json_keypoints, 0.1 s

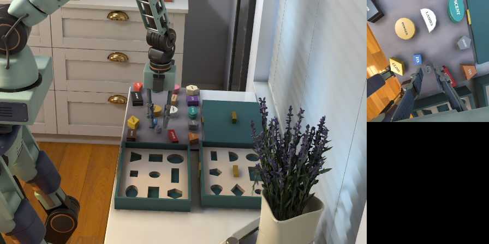R 419 177 54, 0 0 -100, 100 -7 0, 31. Base. Camera 466 -1461 1015, 2 86 -51, 100 1 5
{"arm": {"points": [419.1, 176.4, 174.3, 393.8, 178.7, 54.2, 445.0, 175.2, 54.3]}, "base": [0.0, 0.0, 0.000]}

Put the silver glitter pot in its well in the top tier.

{"arm": {"points": [418.8, 176.4, 164.3, 393.8, 178.5, 44.2, 445.0, 175.4, 44.4]}}
